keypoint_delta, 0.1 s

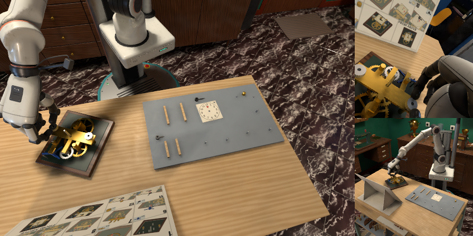R -387 594 281, 0 100 -1, -24 -1 -97, 6, tips 18 46 154, 29 84 156, 9 64 102, -14 59 91, -31 58 81. Base. Camera 661, 4 87 49, 100 -5 0

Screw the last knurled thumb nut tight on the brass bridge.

R502501501498501493501501505t506503498i497496498m500500499r500500500l501500499 B500500500
